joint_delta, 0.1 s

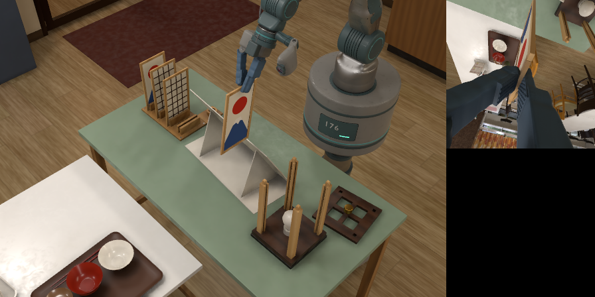R joints 20 7 98 -2 47 0, 572 -208 529, 43 -19 -88, 34 94 -4, 4. Torso joints 282. Base. Camera 1639 244 1467, -63 -31 -71, -43 90 -1

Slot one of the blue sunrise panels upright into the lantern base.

R434492492482529578496 B500500500
